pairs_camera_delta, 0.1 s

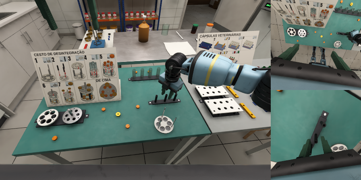R 173 27 651, 0 68 73, 67 54 -51, 34. L -172 -184 329, 0 68 73, 100 0 0, 110. Base. Head 0 47. Camera 560, 0 -68 -73

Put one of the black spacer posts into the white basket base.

R: position x=+1 y=+8 z=+8 rotation rx=+0.1 ry=+0.0 rz=+0.0 | L: position x=+0 y=+0 z=+0 | base forward=+0 left=+0 turn_left=+0.0
